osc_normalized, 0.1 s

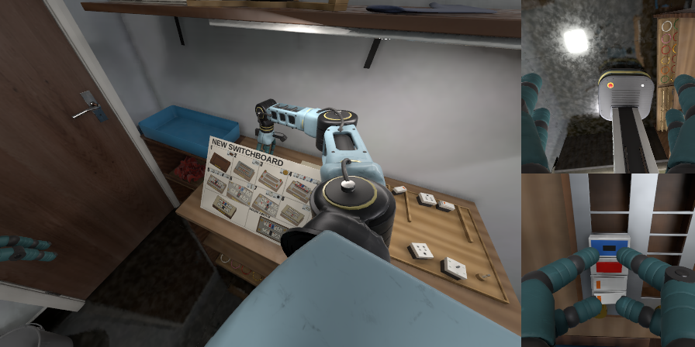R 455 -605 95, 0 -5 -100, -16 99 -5, 14, tips 19 -15 131, 19 15 131, -19 14 109, -19 -13 109. L 527 143 268, -1 0 -100, 0 -100 0, 112, tips 19 66 131, 19 -66 131, -19 -66 131, -19 66 131. Base. Head -54 46. Camera 107 -66 623, 40 -57 -72, -81 -58 1

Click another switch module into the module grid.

[-0.007, -0.001, 0.003, 0.000, 0.000, 0.000, 0.74, 0.000, 0.000, 0.000, 0.000, 0.000, 0.000, 0.000, 0.000, 0.000, 0.000, 0.000, 0.000, -0.008, -0.001, 0.005, 0.000, 0.000, 0.000, -1.00, 0.000, 0.000, 0.000, 0.000, 0.000, 0.000, 0.000, 0.000, 0.000, 0.000, 0.000, 0.000, -0.120, -0.030, 0.002, 0.000, 0.000]
